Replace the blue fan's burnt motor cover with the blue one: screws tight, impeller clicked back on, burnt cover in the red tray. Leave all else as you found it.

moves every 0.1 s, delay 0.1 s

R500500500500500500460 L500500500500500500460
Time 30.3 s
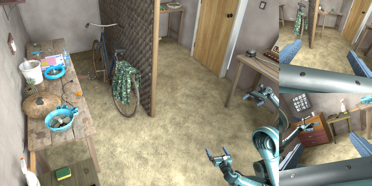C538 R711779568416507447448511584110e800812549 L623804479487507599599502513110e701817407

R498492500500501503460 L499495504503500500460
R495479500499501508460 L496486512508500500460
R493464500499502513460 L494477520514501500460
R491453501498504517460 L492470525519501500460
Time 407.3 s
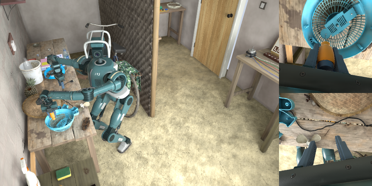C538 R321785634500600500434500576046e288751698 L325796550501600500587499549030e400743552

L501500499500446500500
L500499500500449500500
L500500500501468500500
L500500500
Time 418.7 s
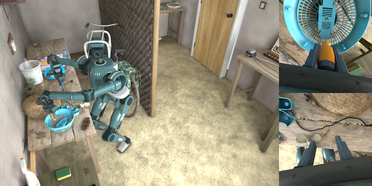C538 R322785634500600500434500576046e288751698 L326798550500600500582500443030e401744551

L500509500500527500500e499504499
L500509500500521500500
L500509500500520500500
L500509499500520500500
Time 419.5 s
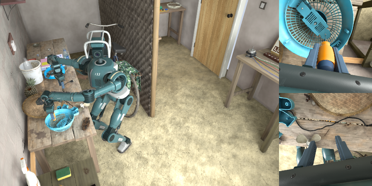C538 R322785634500600500434500576046e288751697 L326798550500600499516499401030e402746551

L500509499500556500500e500503499
L500509500500556500500e500505499
L500509500500556500500e500506499
L500509500500556500500e499506499
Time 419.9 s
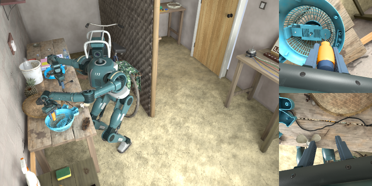C538 R322785634500600500434500575046e288751698 L326798550500600499441499419030e401746551

L500509500500553500500e499507499
L500509500500541500500e499505499
L500509500501528500500
L500509500501521500500
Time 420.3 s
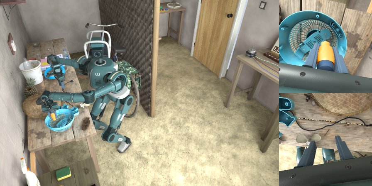C538 R322785634500600500434500576046e288751697 L326798550499600499404499472030e401747551

L500509500501519500500
L500509500500519500500
L500509501500522500500
L500509500501535500500
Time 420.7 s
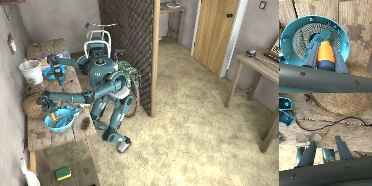C538 R322785634500600500434500576046e288751697 L326798550499600499400499499030e402747550

L500509500501548500500
L500509501500554500500e500504499
L500509501500556500500e499502500
L500509501501556500500e499504500
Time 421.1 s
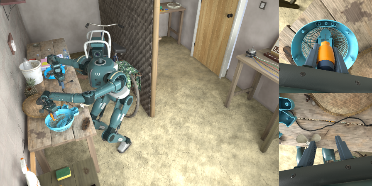C538 R322785634500600500434500576046e288751698 L326798550499600499421500561030e401748550

L500509501501552500500e498505500
L500508501500534500500e500505499
hold
L500507500501504499500
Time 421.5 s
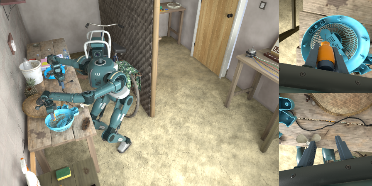C538 R322785634500600500434500576046e288751698 L326798550499600499468500595030e401748550

L500506500
L500505500
L500503500
L500500500
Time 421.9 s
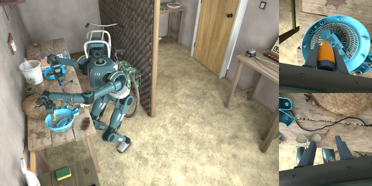C538 R322785634500600500434500576046e288751698 L326798550500600500469500595030e401748551

L500496500500497500500
L500495500500478500500
L500497500501458500500
L500499500501448499500e499497501
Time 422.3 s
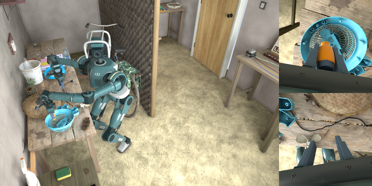C538 R321785634500600500434500576046e288751698 L326796550500600500442499581030e401748551

L500500500500446499500
L500499500500446499500
L500500500500446500500e502498499
L500501499500446500500
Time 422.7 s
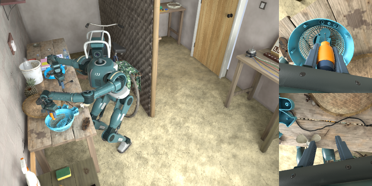C538 R321785634500600500434500576046e288751697 L326796550500600500403500525030e401747551

L500500500500446499500
L501500500501446499500e499496501
L500500500501446500500
L500500500500446500500
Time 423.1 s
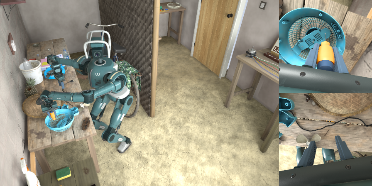C538 R321785634500600500434500576046e288751698 L326797550500600500415500448030e401746551

L500500500500446499500
L501500501501446499500e500497500
L501500500501446500500
L500499500500446500500
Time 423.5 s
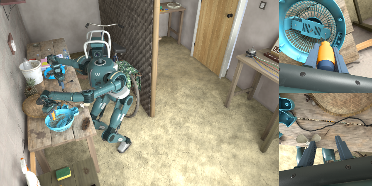C538 R321785634500600500434500576046e288751697 L326796550500600500478500402030e401746551

L500500500500446499500e499496502
L500500500500446499500
L500500500500446499500
L500500501501446500500e499495501
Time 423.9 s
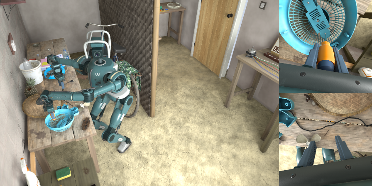C538 R321785634500600500434500576046e288751698 L326796550500600499555499416030e401744551

L500500501501446500500
L500499500500446500500
L500500500500446499500
L500500500500446499500e499496502
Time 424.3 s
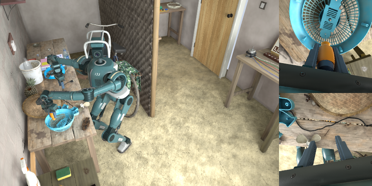C538 R321785634500600500434500576046e288751698 L326797550500600500598500481030e401743552

L500500500500446500500
L499499500500446500500
L500499500501445500500e499495501
L500500500501446500500
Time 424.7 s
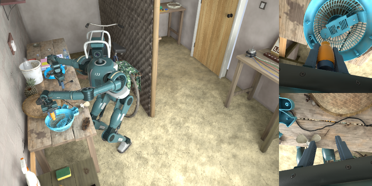C538 R321785634500600500434500576046e288751698 L326797550500600500576500565030e401741552

L500500500500450499500
L500500500500468499500
L500500500500488500500
L500500500
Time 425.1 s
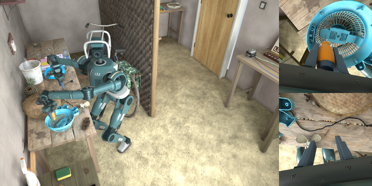C538 R321785634500600500434500576046e288751697 L326797550501600500537500593030e401741553

hold
hold
L499501500
L499503500
L500505500
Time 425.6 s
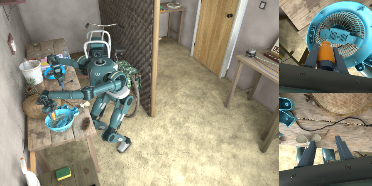C538 R321785634500600500434500576046e288751697 L326797550500600500537500593030e401741553

L501507500
L501507500
L501510500500503500500
L501511500500521500500
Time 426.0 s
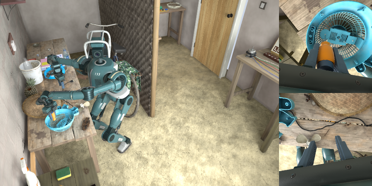C538 R322785634500600500434500576046e288751697 L326798550500600500537500593030e401741552

L501511500500541499500e501506499
L501511500500552499500e499504500
L501511500500554499500
L501511500500554500500
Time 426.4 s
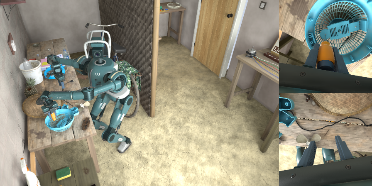C538 R322785634500600500434500576046e288751698 L326798550500600500582500557030e401742552

L501511500500552500500
L500511500500541500500
L500511500500527499500
L500511499500520499500
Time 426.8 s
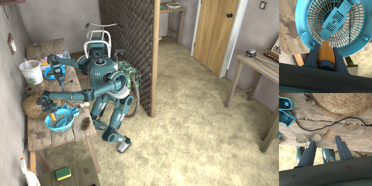C538 R322785634500600500434500576046e288751698 L326798550500600500600500494030e401744551

L500511499500519500500e500502499
L500511499500519500500
L500511500499522500500
L500511500499534500500
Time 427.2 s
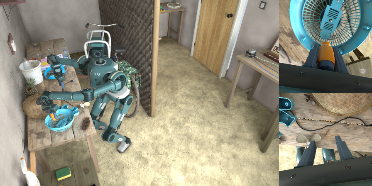C538 R322785634500600500434500576046e288751698 L326798550500600500596500472030e401744552

L500511499499546500500
L500511499500553500500e502507498
L500511499500554500500e501504499
L500511499500554500500
